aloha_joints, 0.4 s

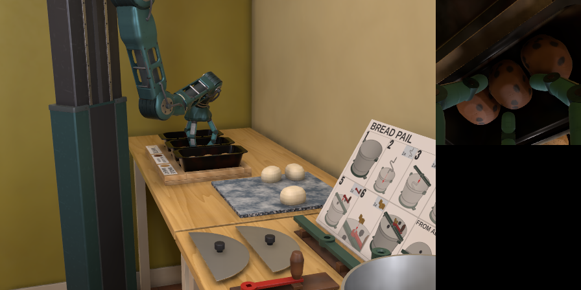R joints -83 7 99 40 -96 107, 55 354 71, 0 0 -100, 96 -29 0, 59, tips 0 -38 152, 33 19 153, -32 19 153. Torso joints 745. Base. Camera 1064 -1164 529, -51 83 -24, 86 52 -1
[-1.442, 0.120, 1.724, 0.693, -1.679, 1.872, 0.40, 0.000, -0.038, 0.152, 0.033, 0.019, 0.153, -0.032, 0.019, 0.153, 0.745, 0.000, 0.000, 0.000]

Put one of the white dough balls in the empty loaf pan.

[-1.326, 0.130, 1.872, 0.734, -1.833, 1.937, 0.50, 0.000, -0.047, 0.152, 0.041, 0.024, 0.153, -0.041, 0.024, 0.153, 0.745, 0.000, 0.000, 0.000]
